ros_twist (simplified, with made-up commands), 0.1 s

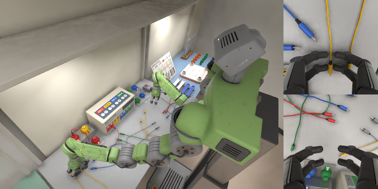R 442 -249 101, 0 0 -100, -26 97 0, 33, tips 18 -25 131, 18 24 131, -18 24 130, -18 -25 131. L 555 461 -2, 0 10 -99, -3 99 10, 12, tips 18 15 131, 18 -13 130, -18 -13 130, -18 13 131. Base. Camera 59 535 977, 41 -61 -68, -82 -58 3

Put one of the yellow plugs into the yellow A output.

right_twist: {linear: {x: 0.000, y: 0.000, z: 0.000}, angular: {x: 0.00, y: 0.00, z: 0.00}}
right_gripper: {position: 0.034}
right_thumb: {thumb_x: 0.000, thumb_y: 0.000, thumb_z: 0.000}
right_index: {index_x: 0.000, index_y: 0.000, index_z: 0.000}
right_middle: {middle_x: 0.000, middle_y: 0.000, middle_z: 0.000}
right_ring: {ring_x: 0.000, ring_y: 0.000, ring_z: 0.000}
left_twist: {linear: {x: 0.000, y: 0.000, z: 0.000}, angular: {x: 0.00, y: 0.00, z: 0.00}}
left_gripper: {position: 0.005}
left_thumb: {thumb_x: 0.000, thumb_y: -0.011, thumb_z: 0.000}
left_index: {index_x: 0.000, index_y: 0.013, index_z: 0.001}
left_middle: {middle_x: 0.000, middle_y: -0.014, middle_z: 0.001}
left_ring: {ring_x: 0.000, ring_y: 0.014, ring_z: -0.003}
cmd_vel: {linear: {x: 0.000, y: 0.000}, angular: {z: 0.00}}
